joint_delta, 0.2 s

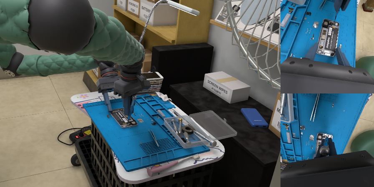R joints 91 25 -114 96 87 -66 120, 759 -10 73, 0 1 -100, -74 -68 -1, 10. L joints 20 29 -28 107 61 -74 144, 729 104 24, 22 -64 -74, -94 -33 0, 56. Torso joints 436. Base. Camera 645 -1005 618, 14 89 -43, 99 -12 6

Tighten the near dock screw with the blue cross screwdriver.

R499499504497504496227491 L501500499501496498502501 T497
